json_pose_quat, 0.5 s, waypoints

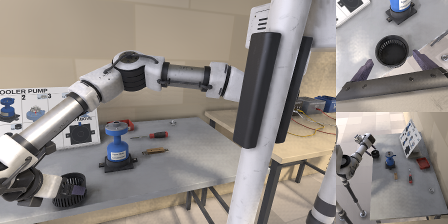R 406 522 69, 63 -33 -71, -47 -88 0, 110. Base. Camera -93 407 441, 88 -36 -31, -36 -93 4
{"arm": {"position": [0.406, 0.522, 0.069], "rotation": [0.093, 0.896, -0.224, 0.372], "gripper": 0.110}, "base": [0.000, 0.000, 0.000]}

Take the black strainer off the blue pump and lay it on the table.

{"arm": {"position": [0.424, 0.511, 0.046], "rotation": [0.093, 0.896, -0.225, 0.372]}}
